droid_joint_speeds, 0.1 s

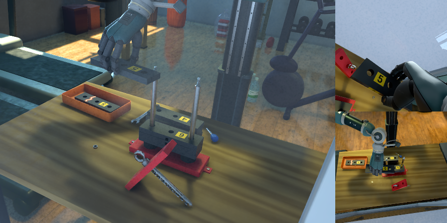R joints 93 48 -109 112 46 -73 85, 556 -168 1100, -3 -11 -99, 98 -19 -1, 49, tips 16 15 124, 21 77 125, 4 80 125, -12 82 121, -27 75 109. Torso joints 884. Base. Camera 1184 241 1395, -80 -35 -49, -44 90 7

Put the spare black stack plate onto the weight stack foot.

[0.08, -0.34, 0.11, 0.36, 0.10, -0.41, 0.34, 0.65, 0.000, 0.000, 0.000, 0.000, 0.000, 0.000, 0.000, 0.000, 0.000, 0.000, 0.000, 0.000, 0.000, 0.000, 0.000, 0.009, 0.000, 0.000, 0.00]
